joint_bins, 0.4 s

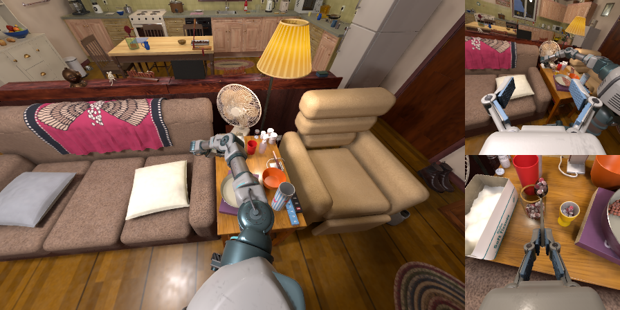R joints 89 64 -126 59 -104 95 143, 325 -709 95, -65 -46 -61, -58 81 1, 8. L joints 57 43 -8 100 -53 78 -25, 476 193 531, 6 -100 -7, -98 -7 17, 96. Torso joints 295. Base. Head -72 50. Camera 64 -76 914, 19 -61 -77, -95 -31 0

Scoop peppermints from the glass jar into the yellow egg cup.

141 148 134 186 124 142 163 0 128 128 128 128 128 128 128 255 128 128 128 128 128 128
